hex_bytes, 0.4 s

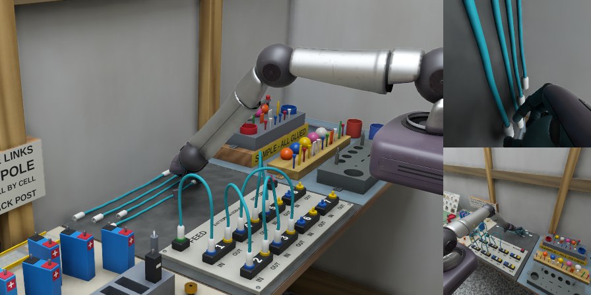R -63 695 1606, 44 64 63, -82 0 57, 12, tips 15 27 125, 15 66 126, 6 43 74, -10 40 66, -21 39 60. Base. Camera 714, 1 35 94, 100 -3 0

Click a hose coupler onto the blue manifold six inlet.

83E7FA82F800800800DE3800800800800800800800800800800800800800800800800800800
